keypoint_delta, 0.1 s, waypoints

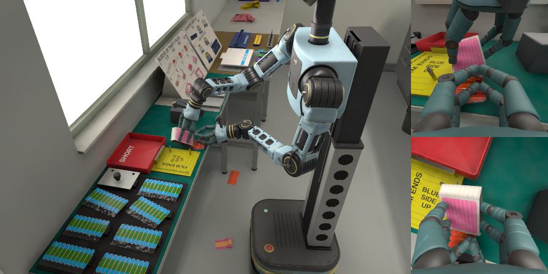R -125 815 1138, -41 91 -4, -12 -1 99, 53, tips 18 -63 132, 19 6 128, -19 5 129, -19 -64 131. L -58 844 1125, -96 25 13, 14 0 99, 0, tips 19 6 130, 19 -7 130, -19 -6 130, -19 7 130. Base. Camera 1675, -2 60 80, 100 3 0

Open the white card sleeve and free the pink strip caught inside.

R498495492502505506502499515t501501499i500504502m500489493r500499499 L500505497502504503502504503t500499499i500504499m500504498r500496499 B500500500
